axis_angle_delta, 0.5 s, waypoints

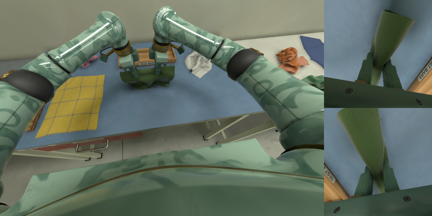R 548 -48 974, 1 17 -98, -100 -1 -1, 18. L 547 56 971, 0 -17 -99, 100 0 0, 18. Base. Camera 127 -10 1366, 47 -7 -88, -15 -99 0

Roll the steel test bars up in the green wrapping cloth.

right position: -2.5 -0.1 -2.5; rotation: 0.95 0.30 -0.11 0.2; gripper: 1.1
left position: -2.6 0.0 -2.5; rotation: -0.36 0.76 -0.54 0.2; gripper: 1.2
base: 0.0 0.0 0.0
